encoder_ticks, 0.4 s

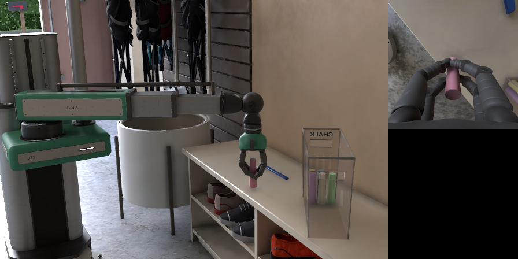R joints -56 131 131 0 -90 2, 461 618 58, 0 0 -100, 58 82 0, 0, tips 18 -9 147, 18 1 140, -18 9 147, -18 -2 141. Torso joints 429. Camera 1801 -251 632, -87 42 -25, 44 90 -3
1406,131,131,2047,1025,2069,0,18,-9,147,18,1,140,-18,9,147,-18,-2,141,429

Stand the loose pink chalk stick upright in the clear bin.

1406,131,131,2047,1025,2069,1,18,-6,146,18,-6,136,-18,4,145,-18,3,139,474
